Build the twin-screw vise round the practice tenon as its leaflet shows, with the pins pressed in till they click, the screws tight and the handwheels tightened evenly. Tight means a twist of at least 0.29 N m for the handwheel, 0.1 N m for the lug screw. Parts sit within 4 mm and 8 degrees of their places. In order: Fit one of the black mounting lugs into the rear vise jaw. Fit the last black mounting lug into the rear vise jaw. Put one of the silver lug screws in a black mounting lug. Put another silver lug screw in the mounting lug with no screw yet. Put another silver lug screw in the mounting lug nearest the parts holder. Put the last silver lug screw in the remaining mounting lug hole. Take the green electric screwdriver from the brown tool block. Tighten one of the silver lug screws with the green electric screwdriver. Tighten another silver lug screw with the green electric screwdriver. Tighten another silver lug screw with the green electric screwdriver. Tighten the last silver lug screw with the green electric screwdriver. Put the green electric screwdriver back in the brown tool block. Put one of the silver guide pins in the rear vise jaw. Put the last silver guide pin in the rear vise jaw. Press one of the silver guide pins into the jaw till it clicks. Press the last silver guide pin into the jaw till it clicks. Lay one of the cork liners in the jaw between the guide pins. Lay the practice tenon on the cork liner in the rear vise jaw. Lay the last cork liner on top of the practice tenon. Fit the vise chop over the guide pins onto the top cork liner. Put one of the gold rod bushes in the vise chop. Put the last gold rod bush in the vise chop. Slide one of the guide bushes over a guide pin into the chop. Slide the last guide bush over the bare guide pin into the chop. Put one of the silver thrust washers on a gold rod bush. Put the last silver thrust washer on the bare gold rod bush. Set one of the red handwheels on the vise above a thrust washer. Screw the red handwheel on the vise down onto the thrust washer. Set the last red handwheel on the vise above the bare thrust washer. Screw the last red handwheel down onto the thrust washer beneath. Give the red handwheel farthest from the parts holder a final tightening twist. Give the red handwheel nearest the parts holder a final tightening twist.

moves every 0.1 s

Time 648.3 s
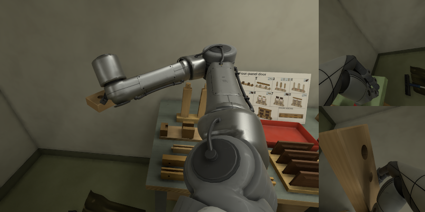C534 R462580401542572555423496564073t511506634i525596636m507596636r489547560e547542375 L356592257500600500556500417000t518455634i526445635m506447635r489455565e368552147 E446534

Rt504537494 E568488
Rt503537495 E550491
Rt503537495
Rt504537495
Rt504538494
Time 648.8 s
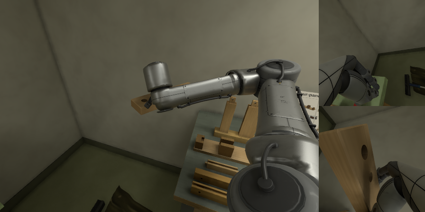C532 R504581404554572544441496580073t511506634i526596636m507596636r489547560e581543358 L366593290500600500535500406000t518455634i526445635m506447635r489455565e351553180 E460531

Rt504538494
Rt504538494
Rt504538495
Rt504538495
Rt504538494 B497499496
Rt504538494 B493496488
Rt504538494 B487493478
Rt504538495 B482490468
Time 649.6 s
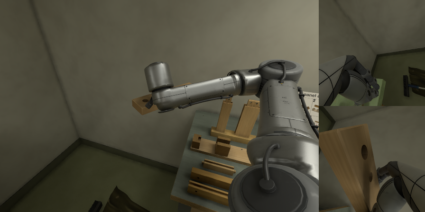C532 R505580403554572544441496581073t511506634i526596636m507596636r489547560e584543357 L367593290500600500535500406000t518455634i526445635m506447635r489455565e353553181 E460531

Rt504538495 B476487459
Rt504538494 B471484450
Rt504538494 B466482443
Rt504538494 B462481435
Rt504538495 B459480429
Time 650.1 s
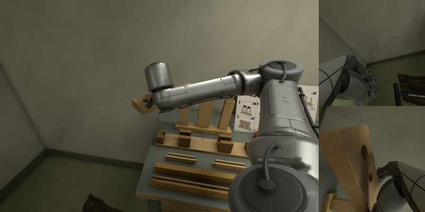C532 R505581403554572543441496581073t511506634i526596636m507596636r489547560e582543357 L367593290500600500535500406000t518455634i526445635m506447635r489455565e352553179 E460531

Rt504538495 B455478424
Rt504538494 B453477420
Rt504538494 B450476416
Rt504538494 B449475414
Rt504538495 B448475413
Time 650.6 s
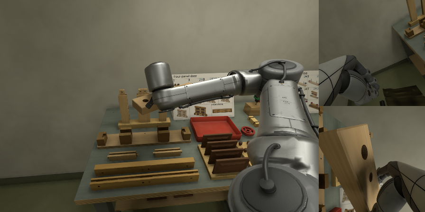C532 R505581403554572543441496581073t511506634i526596636m507596636r489547560e581543357 L367593290500600500535500406000t518455634i526445635m506447635r489455565e351553179 E460531

Rt504538495 B449475413
Rt504538494 B449476413
Rt504538494 B450476416
Rt504538494i497481499 B452477420
Rt504538495 B455478424
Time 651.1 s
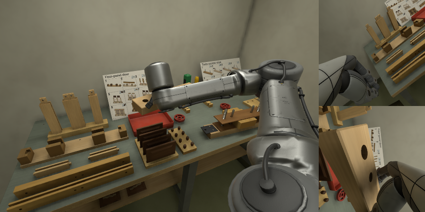C532 R504581403554572543441496580073t511506634i526596636m507596636r489547560e581543358 L366592290500600500535500406000t518455634i526445635m506447635r489455565e351553180 E460531

Rt504538495 B459479429
Rt504538494 B463481435
Rt504538494 B467483443
Rt504538494 B471485451
Rt504538494 B476487459
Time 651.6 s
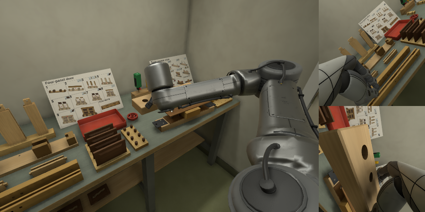C532 R504581404554572544441496580073t511506634i525596636m507596636r489547560e580543358 L366592290500600500535500406000t518455634i526445635m506447635r489455565e351553180 E460531

Rt504538494 B481490468
Rt504538494 B487493477
Rt504538494 B493496487
Rt504538494
Rt504538494
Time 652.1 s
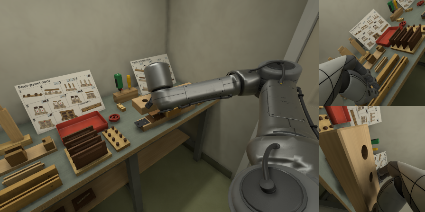C532 R504581404554572544441496580073t511506634i525596636m507596636r489547560e580543358 L366592290500600500535500406000t518455634i526445635m506447635r489455565e350553180 E460531

Rt504538494
Rt504538495
Rt504538495i499481499
Rt504538494
Rt504538494
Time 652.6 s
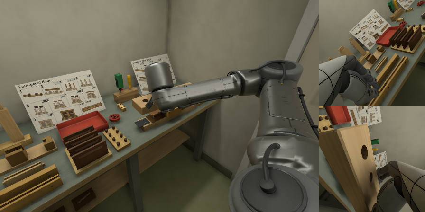C532 R504581404554572544441496580073t511506634i526596636m507596636r489547560e581543358 L366592290500600500535500406000t518455634i526445635m506447635r489455565e351553180 E460531

Rt504538494
Rt504538494
Rt504538494
R500497499t504538495
R501499508t504538495
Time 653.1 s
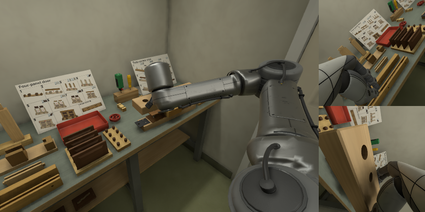C532 R504581404554572544441496581073t511506634i526596636m507596636r489547560e581543358 L367592290500600500535500406000t518455634i526445635m506447635r489455565e351553180 E460531

R502501519t504538494
R504503531500500499500t504538494
R505503538t504538494
R505504543t504538495
R505504544t504538495
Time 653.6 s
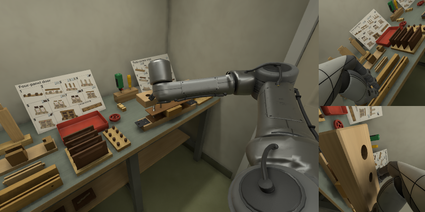C532 R506584422555572543441497581073t511506634i526596636m507596636r489547560e580545359 L366593290500600500535500406000t518455634i526445635m506447635r489455565e351553180 E460531

R505504544501499499500t504538494
R505503544t504538494
R505504544t504538494
R505504544t504538495
R505504543500500499500t504538495e481507509
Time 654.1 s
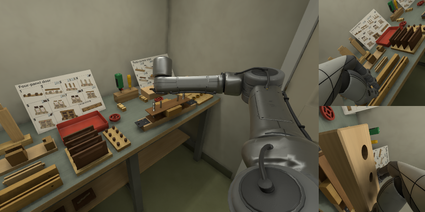C532 R509587446556571542441498581073t511506634i526596636m507596636r489547560e575550362 L367592290500600500535500406000t518455634i526445635m506447635r489455565e351553180 E460531

R505503543t504538494
R504502543t504538494
R504504542t504538494
R503507536t504538495
R503511528t504538495
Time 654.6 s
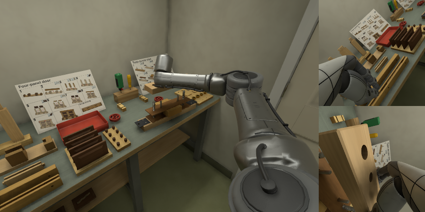C532 R511592467557571541442500581073t511506634i526596636m507596636r489547560e564554366 L367592290500600500535500406000t518455634i526445635m506447635r489455565e351553180 E460531

R502516517502499499500t504538495
R500519508t504538494
R499519501501499500500t504538494
R499514498t504538494
R500507498t504538494
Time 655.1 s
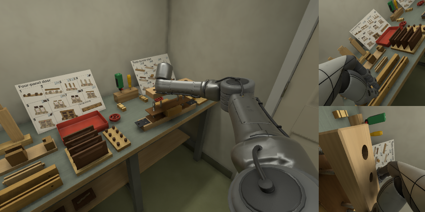C532 R512601471557571542441499581073t511506634i526596636m507596636r489547560e561560367 L367592290500600500535500406000t518455634i526445635m506447635r489455565e351553179 E460531

Rt505538495
Rt505538495
Rt505538494
Rt505538494
Rt505538494i497481499
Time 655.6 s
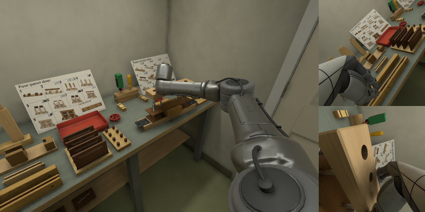C532 R512602471557571542441499581073t511506634i526596636m507596636r489547560e561560367 L367592290500600500535500406000t518455634i526445635m506447635r489455565e351553180 E460531

R500496497t505538495
Rt505538495
R500496497t505538494
Rt505538494
Rt505538494
Rt505538494
R499498497t505538494
R497502495502500500500t505538494
R495506493t504538495
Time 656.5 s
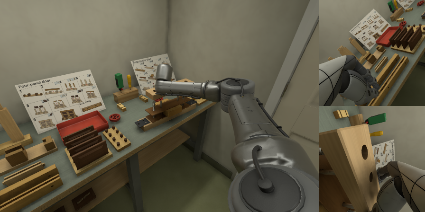C532 R512603471556571543441498581073t511506634i525596636m507596636r489547560e561561367 L367592290500600500535500406000t518455634i526445635m506447635r489455565e351553180 E460531

R495508492502500501500t504538495
R496508494502500501500t504538494
R498507496t504538494
R499505497t504538494
Rt504538494
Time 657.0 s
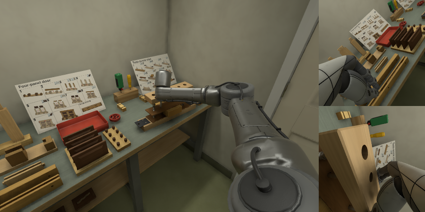C532 R510608469556570544441496581073t511506634i525596636m507596636r489547560e562564366 L367592290500600500535500406000t518455634i526445635m506447635r489455565e351553180 E460531

Rt504538494i499481499
Rt504538494
Rt504538494
R500497498t504538494
R500500497t504538494e497498501
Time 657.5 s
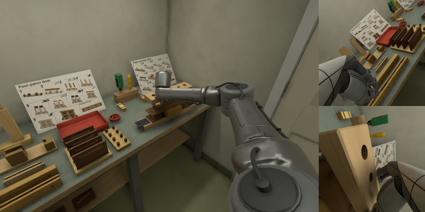C532 R510608469556570544441496580073t511506634i526596636m507596636r489547560e562564366 L367592290500600500535500406000t518455634i526445635m506447635r489455565e351553180 E460531

R500502497501499499500t504538494e497501501
R500503497t504538494e498502500
R500503497t504538494e496505501
R500503498t504538494e495505501
R500503498t504538494
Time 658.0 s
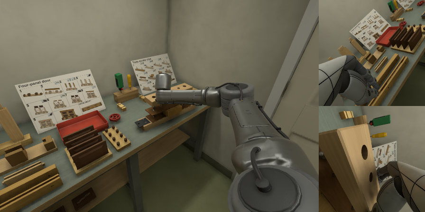C532 R510611469556570545440496580073t511506634i526596636m507596636r489547560e562565366 L367592290500600500535500406000t518455634i526445635m506447635r489455565e351553180 E460531

R500503498t504538495
R500503498t504538495
R500502498t504538494
R500503498t504538494
R500503498t504538494
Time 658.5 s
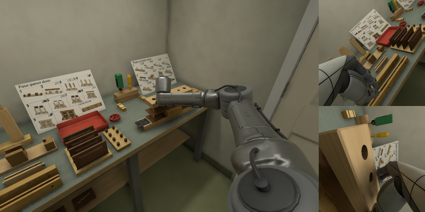C532 R510615469556570545440496580073t511506634i526596636m507596636r489547560e562566366 L367593290500600500535500406000t518455634i526445635m506447635r489455565e351553180 E460531

R499502498t504538495
R499500497t504538495
Rt505538494
Rt505538494
Rt505538494
Rt505538495
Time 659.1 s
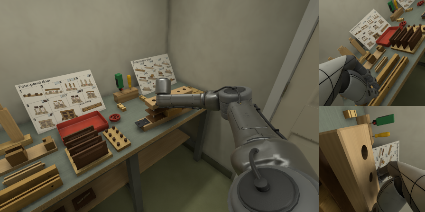C532 R510616469556570545440496580073t511506634i526596636m507596636r489547560e562567366 L367593290500600500535500406000t518455634i526445635m506447635r489455565e351553180 E460531

R499501498t505538495
R499506498t505538494
R500510498t505538494
R500511498t505538494
R500510498t505538495
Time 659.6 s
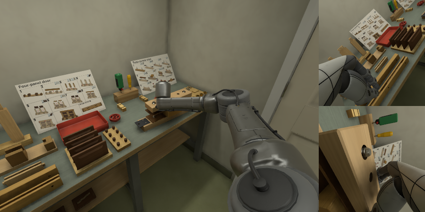C532 R510621469556570545440496580073t511506634i526596636m507596636r489547560e561570366 L367593290500600500535500406000t518455634i526445635m506447635r489455565e351553180 E460531

R500508498t505538495
R500503498t505538495
Rt505538494
Rt505538494i497481499
Rt505538494
R500497498t505538495
R500499498t505538495
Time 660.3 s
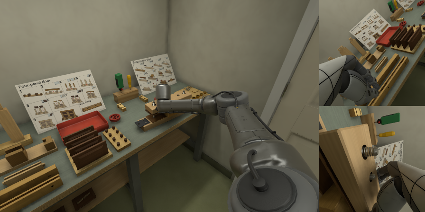C532 R510624469556569545440496580073t511506634i525596636m507596636r489547560e560572366 L367593290500600500535500406000t518455634i526445635m506447635r489455565e351553180 E460531

R499501499500501501500t505538494
R499503499t505538494
R500503498t505538494
R500502498501500500500t505538495
R500496498t505538495
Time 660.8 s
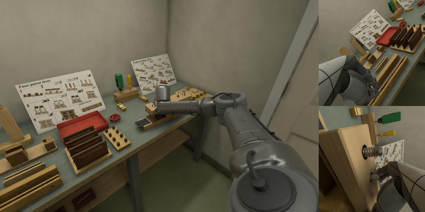C532 R510626469556570545441495580073t511506634i525596636m507597636r489547560e559573366 L367593290500600500535500406000t518455634i526445635m506447635r489455565e351553180 E460531

R500496498t505538495
Rt505538494
Rt505538494
Rt505538494i499481499
Rt504538494
R501498499t504532496i499483499m499484497
Rt501514500i499493500m500493499
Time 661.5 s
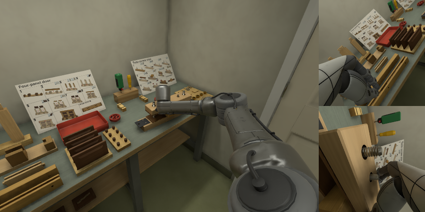C532 R510626469556570545441495580074t511506634i526596636m507596636r489547560e560573366 L367593290500600500535500406000t518455634i526445635m506447635r489455565e351553180 E460531

R500498498t500499500i499500500m499500500
Ri499501500m500501500
hold
Rt500501500i500501500m500501500
Rt500499500i500502500m500502500
Rt499494500i500507500m500506500r500499502
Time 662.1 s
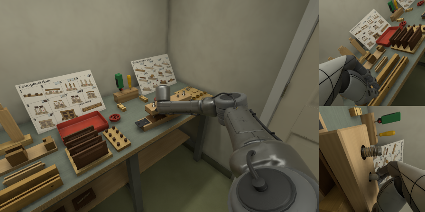C532 R510626469555570545441495580080t511503634i525599636m507600636r489547560e560573366 L367593290500600500535500406000t518455634i526445635m506447635r489455565e351553180 E460531

Rt498490500i500509500m500508500r500498506
Rt499493500i500506500m500506500r500497507
Rt500498500m500502500r500498507
Ri500499500r500499505
Rr500500504
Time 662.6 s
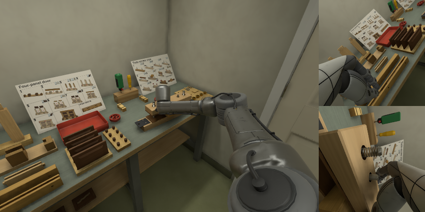C532 R510626469555570545441495580094t510496634i525606636m507606636r489544570e560573366 L367593290500600500535500406000t518455634i526445635m506447635r489455565e351553180 E460531

Rr500500502
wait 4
R501499499
hold
hold
R500499499
hold
R500495499
R500487499
R500477499
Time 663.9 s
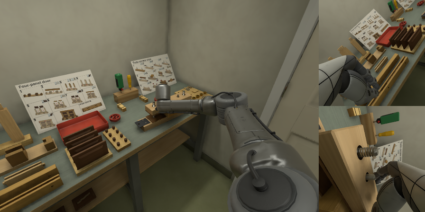C532 R510623470556570545441495580093t510496634i525606636m507606636r489544571e560572366 L367593290500600500535500406000t518455634i526445635m506447635r489455565e351553180 E460531

R500470498
R500463498t500501500i500498500m500498500
R499456498t501505500i500494500m500495500
R497456496498501502500t501508500i500491500m500492500
R492467490495503508500t502510500i500490500m500490500
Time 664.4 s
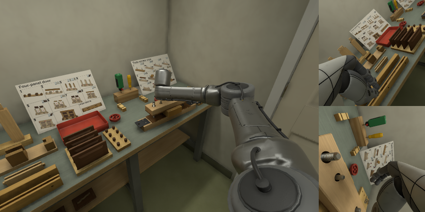C532 R509606469555571545441495581083t510501634i525600636m507601636r489544571e562564367 L367593290500600500535500406000t518455634i526445635m506447635r489455565e351553180 E460531

R487480484492504512500t502510500i500490500m500489500e497486503
R484489481490505515500t502510500i500489500m500489500
R483492480490506516500t502510500i500489500m500489500
R482494480489506517500t502510500i500494500m500493500
R482495480489506517500t501508500i500496500m500494500
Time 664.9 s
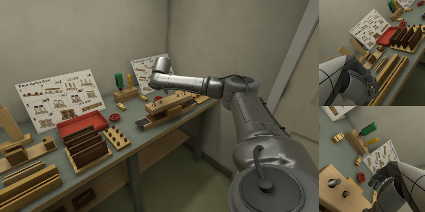C532 R500600459535590525451495587050t513518634i525584636m507585636r489544571e563558367 L367592290500600500535500406000t518455634i526445635m506447635r489455565e351553180 E460531

R483496480489506517500t500502500i500497500m500496500
R484496480490506516500i500499500m500498500
R485496481491505515500t500509498i500494499m499494498r500500499
R485496482491504514500t500502500i500499500m500499500r500500501
R487496485492504513500t500507499i500496499m500496499r500500499
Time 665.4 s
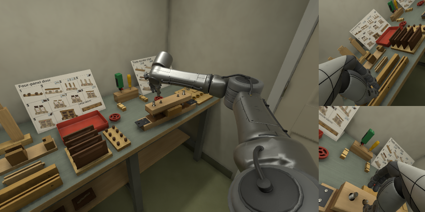C532 R490599449511599507460498592039t514523634i525579635m507579635r489544571e565558366 L367592290500600500535500406000t518455634i526445635m506447635r489455565e351553180 E460531

R490497487493504511500t499497501i500502501m500502501r500500501
R492497489494503508500i500501500
R495498492496502506500
R497498495m500501500
hold
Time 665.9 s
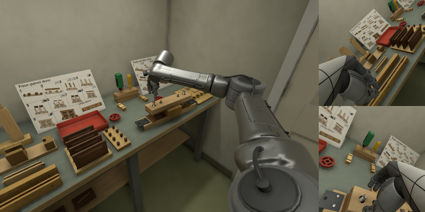C532 R487598445500600500464500593042t514521634i525580635m507580636r489544571e566558366 L367592290500600500535500406000t518455634i526445635m506447635r489455565e351553180 E460531

hold
hold
B501499500
B504493498
B509484494
B514473491
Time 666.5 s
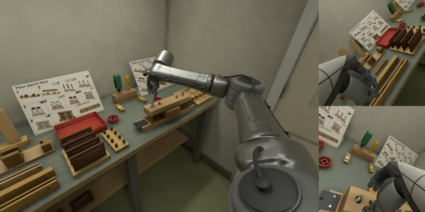C531 R487597445501600500464500593043t514521634i525580635m507581635r489544571e566558366 L367592291500600500535500406000t518455634i526445635m506447635r489455565e352553180 E460531

B519464488
B523455486
B527449483
B529443481
B531439479
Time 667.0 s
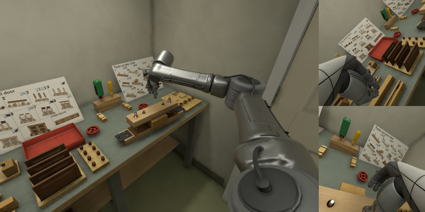C532 R487598445501600500464500593043t514521634i525580635m507581635r489544571e564558363 L367592290500600500535500406000t518455634i526445635m506447635r489455565e351553176 E460531

B532437479
B533437479
B533438480
B531441480
B528446482
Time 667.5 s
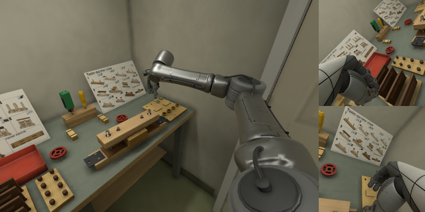C532 R487599445500600500464500593043t514521634i525580635m507581635r489544571e564558362 L367592290500600500535500406000t518455634i526445635m506447635r489455565e350553175 E460531

B525452484
B521460487
B517468489
B512478492
B506488496
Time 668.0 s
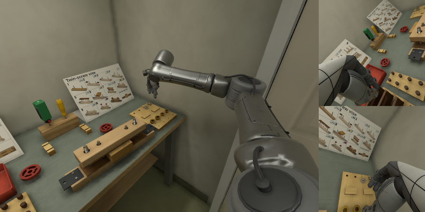C532 R486599444500600500464500593043t514521634i525580635m507581635r489544572e565558364 L366592289500600500535500406000t518455634i526445635m506447635r489455565e351552178 E460531

hold
hold
hold
hold
hold
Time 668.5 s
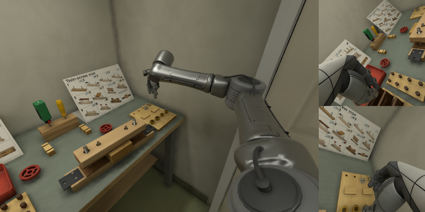C532 R487598445500600500464500593043t514521634i525580635m507581635r489544572e566558366 L367592290500600500535500406000t518455634i526445635m506447635r489455565e351553180 E460531

hold
hold
hold
hold
hold
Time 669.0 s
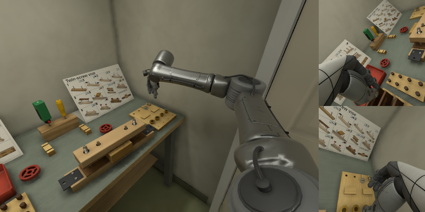C532 R487598445500600500464500593043t514521634i525580635m507581635r489544572e566558366 L367592290500600500535500406000t518455634i526445635m506447635r489455565e351553180 E460531

R499507499
R498515500
R498525500
R498531500
R497537500500499500500
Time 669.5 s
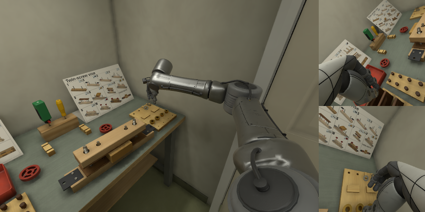C532 R485610445500600500464500593043t514521634i525580635m507581635r489544572e565563366 L367592290500600500535500406000t518455634i526445635m506447635r489455565e351553180 E460531

R496540500
R497539500
R498535499
R500529499
R500524499
